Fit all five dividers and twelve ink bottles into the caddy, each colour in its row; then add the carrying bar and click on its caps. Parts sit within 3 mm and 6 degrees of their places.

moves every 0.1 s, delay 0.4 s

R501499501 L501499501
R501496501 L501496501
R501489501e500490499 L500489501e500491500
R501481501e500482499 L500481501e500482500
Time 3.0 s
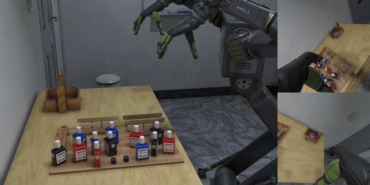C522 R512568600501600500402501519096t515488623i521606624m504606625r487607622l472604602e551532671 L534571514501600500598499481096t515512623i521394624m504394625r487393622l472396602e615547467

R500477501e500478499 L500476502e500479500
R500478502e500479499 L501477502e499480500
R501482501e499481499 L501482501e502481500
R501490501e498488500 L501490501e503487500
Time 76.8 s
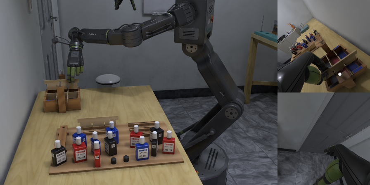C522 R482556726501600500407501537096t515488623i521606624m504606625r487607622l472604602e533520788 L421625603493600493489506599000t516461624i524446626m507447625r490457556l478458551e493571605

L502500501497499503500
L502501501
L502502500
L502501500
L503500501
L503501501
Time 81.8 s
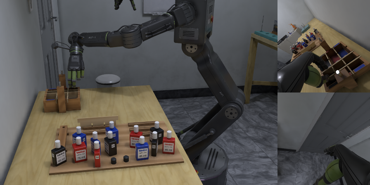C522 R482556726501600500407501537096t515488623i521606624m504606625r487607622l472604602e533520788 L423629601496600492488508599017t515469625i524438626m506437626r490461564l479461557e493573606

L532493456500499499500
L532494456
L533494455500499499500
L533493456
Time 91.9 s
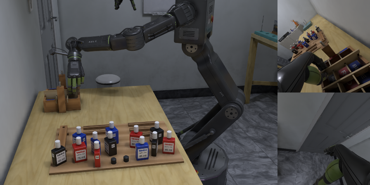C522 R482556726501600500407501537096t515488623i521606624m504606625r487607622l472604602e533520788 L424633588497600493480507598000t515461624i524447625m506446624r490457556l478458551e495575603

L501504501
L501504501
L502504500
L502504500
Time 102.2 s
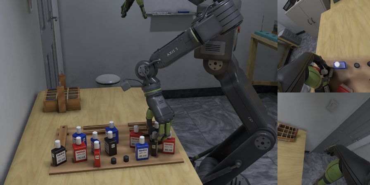C522 R495556646501600500407501536096t515488623i521606624m504606625r487607622l472604602e546520709 L514632484487598516437479575024t515473624i524434625m506433625r490460566l478461560e566535496

Lt501492499i499504500m500504499r500500497l501500497
L502499501t501490498i499505499m500505498
Lt500492498m500504499r500500497l501500497e502504499
L501499501t499501501i501502500m500503501r500500503l500500502
Lt499505501i501497501m500498501
Lt500501500i500499500m500499500r500499502l500500502
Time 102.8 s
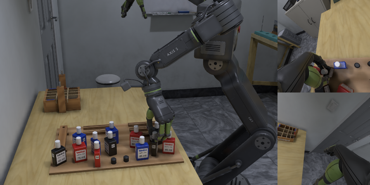C522 R495556646501600500407501536096t515488623i521606624m504606625r487607622l472604602e546520709 L514632484487598516437479575018t515469623i523436625m506436625r490460565l479461559e566535496

Lt501493498i499503499m500503498r500499498l500499498
Lt501489498i499505499m500505499r500500497l501500497
Lr500500497l501500497
Lt500493498r500500497l501500498
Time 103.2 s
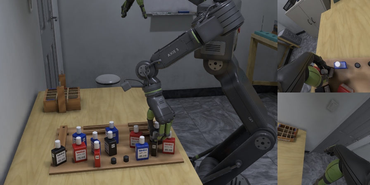C522 R495556646501600500407501536096t515488623i521606624m504606625r487607622l472604602e546520709 L514632484487598516437479575015t515468624i524438625m506438625r490460566l479461559e567536496

L501496501t500493498i500505499m500504499l500500498
L501483500r499500497l500500498
L500467500i499506498l500500498
L500454502500503500500t501492498r500500497l500499498
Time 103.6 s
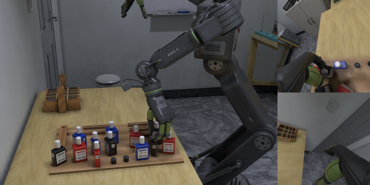C522 R495556646501600500407501536096t515488623i521606624m504606625r487607622l472604602e546520709 L514632484487598516437479575010t516464623i523439625m506440625r491460563l479461556e567536496

L499448505500505500500
L492451514500507500500
L483460524500509500500r500499498l500499498
L476476532500512500500
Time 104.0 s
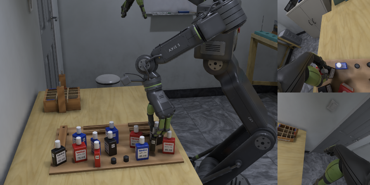C522 R495556646501600500407501536096t515488623i521606624m504606625r487607622l472604602e546520708 L514625484487598516437479575009t515464623i524439625m506440625r490460560l479461554e570533496

L472491537500514500500e478513495
L469499542500514500500r499499499l500499499
L467501544500512500500
L467502546500511500500
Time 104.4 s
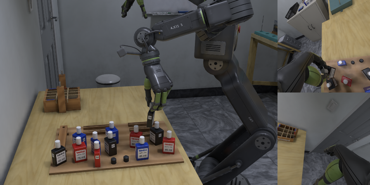C522 R496556646501600500407501536096t515488623i521606624m504606625r487607622l472604602e546520709 L510605489488598517445479581009t515464623i523439625m506440625r490460558l479460552e574529498

L468502546500510500500m500504498r500498500
L468501545500510500500
L470501543500510500500
L480501529500507501500
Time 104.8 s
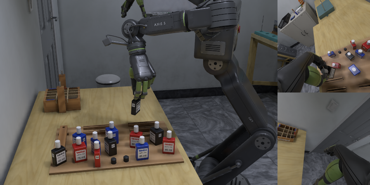C522 R495556646501600500407501536096t515488623i521606624m504606625r487607622l472604602e546520708 L494603509493598519464480591009t515464623i523439625m506440625r490458556l478458551e556538496

L490500516500504501500
L495498510500502501500
L495499509500502501500
L494500510500502500500
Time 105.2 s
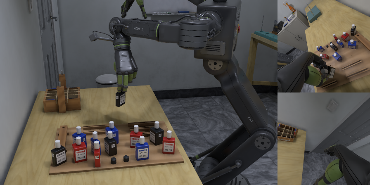C522 R495556646501600500407501536096t515488623i521606624m504606625r487607622l472604602e546520708 L482604526496598519476480595009t515464624i523439625m507441624r490457556l478458551e540551499

Re499501499 L494500510500502500500e490505505
Re499501499 L494499510500502500500e491499505
L494498510500502501500e491499504
L494498510500503501500e491501504
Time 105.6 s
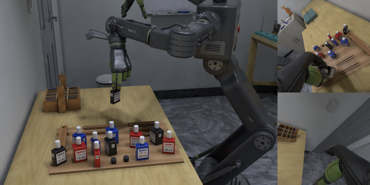C522 R495556646501600500407501536096t515488623i521606624m504606625r487607622l472604602e546520708 L478605532496598519481480596009t515464624i523439625m507441624r490457556l478458551e535556501

L490500516500504500500e484501509
L479500531500507500500e470501519
L470501542500510500500e462501527
L467501546499511500500e461504533
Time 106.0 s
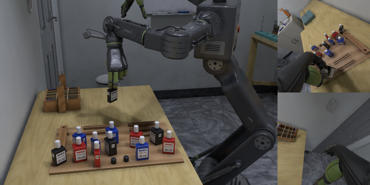C522 R495556646501600500407501536096t515488623i521606624m504606625r487607622l472604602e546520708 L474605536497598519484480597009t515464624i523439625m507441624r490457556l478458551e530557503

L468500545499510501500e463502536
L469501545500510501500e468495535
L469500545500511501500e470490537
L469500545500511501500e472493541
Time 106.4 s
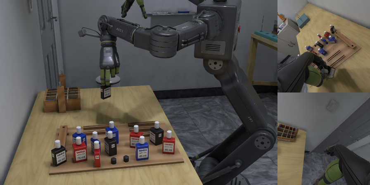C522 R495556646501600500407501536096t515488623i521606624m504606625r487607622l472604602e546520708 L465606548499598520494480598009t515464624i523439625m507441624r490457556l478458551e519558511

L468500545500510501500e475498544
L468501545500510501500e478500545
L468501544500511501500e481499548
L468501545500511501500e484499551
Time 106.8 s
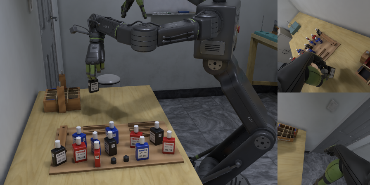C522 R495556646501600500407501536096t515488623i521606624m504606625r487607622l472604602e546520708 L451607567502598518510481598009t515464624i523439625m507441624r490457556l478458551e504556527

L469501544500511501500
L470501543500511501500
L475506536500509501500
L484514524500507502500
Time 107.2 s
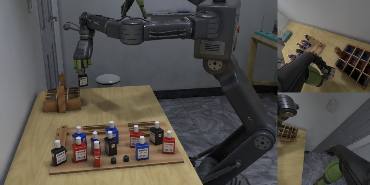C522 R495556646501600500407501536096t515488623i521606624m504606625r487607622l472604602e546520708 L434608589506598517528482594009t515464624i523439625m507441624r490457556l478458551e492555553

L493516511500504502500
L499509502
hold
hold
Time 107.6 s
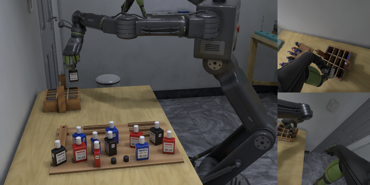C522 R495556646501600500407501536096t515488623i521606624m504606625r487607622l472604602e546520708 L422609605508598516540482590009t515464624i523439625m507441624r490457556l478458551e490555571

hold
L502500501500501500500
L502502501499502499500
L503503500498503499500
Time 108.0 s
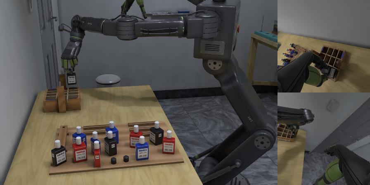C522 R495556646501600500407501536096t515488623i521606624m504606625r487607622l472604602e546520708 L420614608507598516544483588009t515464624i523439625m507441624r490457556l478458551e490558575

L503504500498503500500
L503504500498503500500
L503504500498504500500
L503504501498503500500
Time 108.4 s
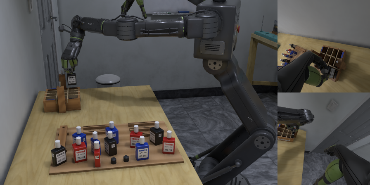C522 R495556646501600500407501536096t515488623i521606624m504606625r487607622l472604602e546520708 L420615608508599515545483588009t515464624i523439625m507441624r490457556l478458551e490558576

L502504500
L502504501
L502504501
L502504501
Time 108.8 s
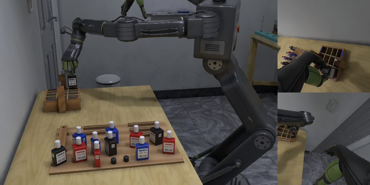C522 R495556646501600500407501536096t515488623i521606624m504606625r487607622l472604602e546520708 L421617608509599512549485586009t515464624i523439625m507441624r490457556l478458551e490559575

L502504500t502491497i499505499
L502504500
L501504500
L501504500
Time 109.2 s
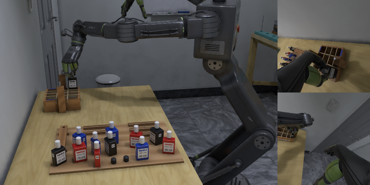C522 R495556646501600500407501536096t515488623i521606624m504606625r487607622l472604602e546520708 L421620608509599511550486585009t515464624i523439625m507441624r490457556l478458551e490561576

L502504500
L502504501
L502503501
L502503500
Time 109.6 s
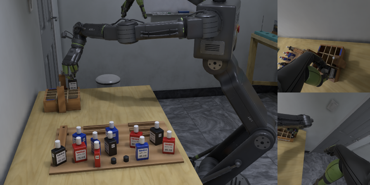C522 R495556646501600500407501536096t515488623i521606624m504606625r487607622l472604602e546520708 L421622608509599511550486585008t516463623i523439625m507441624r490457556l478458551e490562576

L502504500
L502504500
L502504501
L502504501
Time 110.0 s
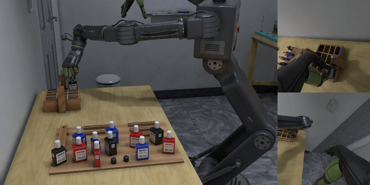C522 R495556646501600500407501536096t515488623i521606624m504606625r487607622l472604602e546520708 L421625608509599511550486585008t516463623i523439625m507441624r490457556l478458551e490563576

L502504500
L502504500t500492497m499503499
L501504500
L501504501
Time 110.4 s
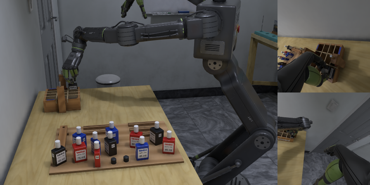C522 R495556646501600500407501536096t515488623i521606624m504606625r487607622l472604602e546520708 L421627608509599511550486585008t516463623i523439625m507441624r490457556l478458551e490565577

L502504501
L502504500
L502504500
L502502500
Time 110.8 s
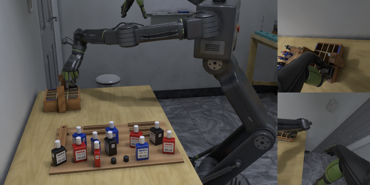C522 R495556646501600500407501536096t515488623i521606624m504606625r487607622l472604602e546520708 L421630608509599511550486585008t516463623i523439625m506441625r490457556l478458551e490566577

hold
hold
Lt501493498
Lt500497499i500502499m500501499
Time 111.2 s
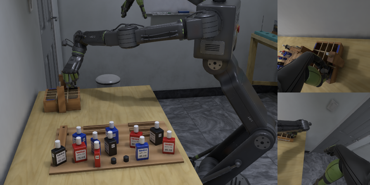C522 R495556646501600500407501536096t515488623i521606624m504606625r487607622l472604602e546520708 L421632608509599511550486585008t515463623i523439625m506441624r490457556l478458551e491567578

Lt500501500i500499500m500499500
Lt500503500i500497500m500497500
hold
Li500497500
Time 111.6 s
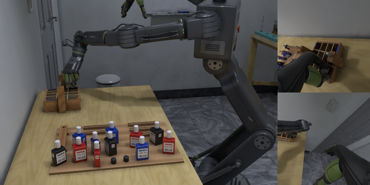C522 R495556646501600500407501536096t515488623i521606624m504606625r487607622l472604602e546520708 L421632608509599511550486585008t515464623i523440625m506441624r490457556l478458551e491567578

L502498500
L502487500500501500500i500497501m500499500e499491498
L502474500500502500500
L504467497500508500500
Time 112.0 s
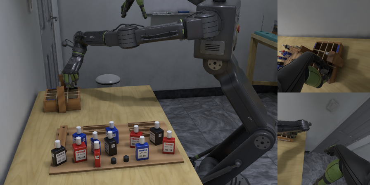C522 R495556646501600500407501536096t515488623i521606624m504606625r487607622l472604602e546520708 L421632608509599511550486585013t515467623i523438625m506439624r490457556l478458551e491567578

L508469494500514500500t500504501i500499500m500497501r500500503l500501501
L510477490499517501500t500505501m500497501r500502506l501502505
L512487488499518501500m501497501r500501504l500502504
L514494487500519500500r500502505l501501506
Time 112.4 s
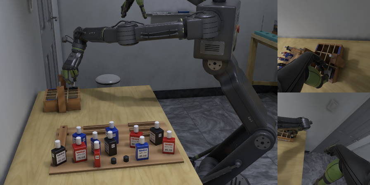C522 R495556646501600500407501536096t515488623i521606624m504606625r487607622l472604602e546520708 L422624607510599511555486582015t515467623i523435626m506438624r490457556l478458551e490562573

L514497487500518500500t500502500r500502503
L516499484499518501500m500499500r500502503l501500504e509497465
L519499481499519501500r500500502l500500502e511495463
L520498480500518501500r500500502
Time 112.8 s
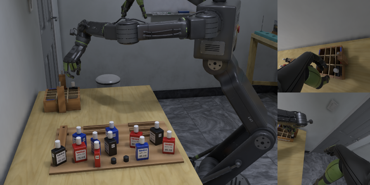C522 R495556646501600500407501536096t515488623i521606624m504606625r487607622l472604602e546520708 L426618603511599507573487567022t515471624i523434625m506435625r490458561l478460555e490559561

L521499480500518500500l500500501
L520499480500518500500i501499500
L520500480500518501500
L520500480500519501500
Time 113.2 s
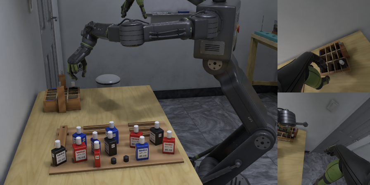C522 R495556646501600500407501536096t515488623i521606624m504606625r487607622l472604602e546520708 L433618595511599503589489544024t515473624i523434625m506434625r490460565l479461559e495557545

L520499479500519501500
L520498479500518501500
L520499480500518500500
L520500480500518500500
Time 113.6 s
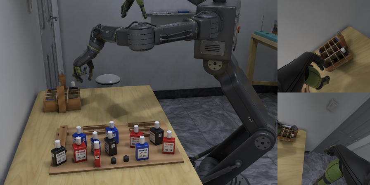C522 R495556646501600500407501536096t515488623i521606624m504606625r487607622l472604602e546520708 L441618586511599500598490518024t515473624i524434626m506434625r490460566l479461560e503558529

L520499480500518501500
L520499479501518501500
L520500479501518501500
L520499479500519501500
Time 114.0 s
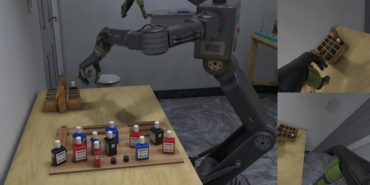C522 R495556646501600500407501536096t515488623i521606624m504606625r487607622l472604602e546520708 L449618576509600497599490490024t515473624i524433626m506434625r490460566l479461560e514558515

L521499479500519500500
L520499480500518500500
L520499480500518501500
L520500479501519501500
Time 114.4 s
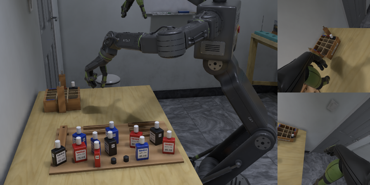C522 R495556646501600500407501536096t515488623i521606624m504606625r487607622l472604602e546520708 L459618566506600495591492460024t515473624i524433626m506434625r490460566l479461560e530557503

L520500479501519500500
L520499479500519500500
L520499479500519501500
L521500479500518501500e519502494
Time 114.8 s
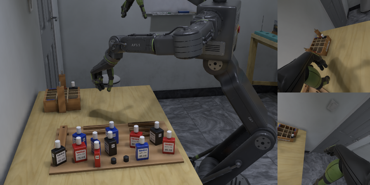C522 R495556646501600500407501536096t515488623i521606624m504606625r487607622l472604602e546520708 L467618557504600495576493436024t515473624i524433626m506434625r490460566l479461560e542556498

L520500479500518500500e518503495
L520499480501519500500e514503496
L520499479501519500500e513502498
L520499479500519500500e511502499
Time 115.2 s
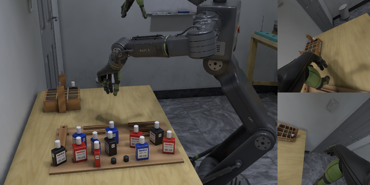C522 R495556646501600500407501536096t515488623i521606624m504606625r487607622l472604602e546520708 L475619548502600495558494419024t515473624i524433626m506434625r490460566l479461560e550555496

L520499479500519500500e511502500
L520500480500519500500
L520500480500518500500
L520500479500518500500
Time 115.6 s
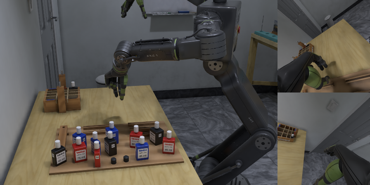C522 R495556646501600500407501536096t515488623i521606624m504606625r487607622l472604602e546521708 L484619538500600496530496405024t515473624i524433626m506434625r490460566l479461560e558556494

L520499479500519500500
L520499479500519499500
L520499479500518499500
L519500479501518500500
